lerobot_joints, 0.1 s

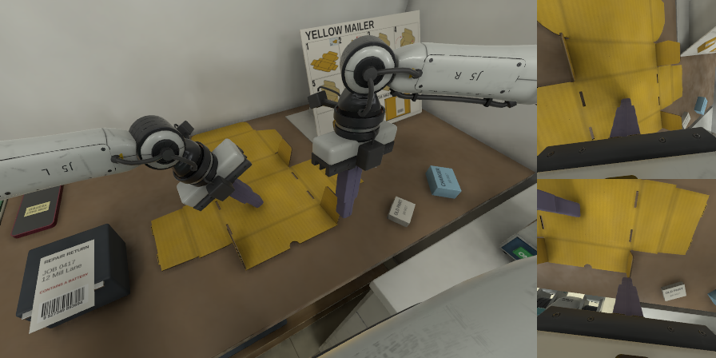R joints 99 63 -97 120 -77 95 -127, 340 -273 61, -18 -2 -98, 7 -100 0, 0. L joints 92 12 -103 88 -81 44 -103, 459 -133 17, 5 -55 -83, 6 -83 55, 0. Torso joints 290. Base. Camera 141 -30 440, 63 -27 -73, -39 -92 0
{"right_j1.pos": 99.4, "right_j2.pos": 63.2, "right_j3.pos": -97.1, "right_j4.pos": 120.1, "right_j5.pos": -77.5, "right_j6.pos": 95.5, "right_j7.pos": -127.3, "right_grip.pos": 0, "left_j1.pos": 91.5, "left_j2.pos": 12.1, "left_j3.pos": -103.5, "left_j4.pos": 88.3, "left_j5.pos": -80.7, "left_j6.pos": 43.9, "left_j7.pos": -103.5, "left_grip.pos": 0, "t1.pos": 290.5, "forward.pos": 0.0, "left.pos": 0.0, "turn_left.pos": 0.0}

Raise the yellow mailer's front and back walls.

{"right_j1.pos": 100.3, "right_j2.pos": 60.7, "right_j3.pos": -96.0, "right_j4.pos": 115.6, "right_j5.pos": -76.3, "right_j6.pos": 97.1, "right_j7.pos": -129.0, "right_grip.pos": 0, "left_j1.pos": 90.7, "left_j2.pos": 11.4, "left_j3.pos": -103.9, "left_j4.pos": 87.2, "left_j5.pos": -80.4, "left_j6.pos": 44.3, "left_j7.pos": -104.3, "left_grip.pos": 0, "t1.pos": 289.5, "forward.pos": 0.0, "left.pos": 0.0, "turn_left.pos": 0.0}
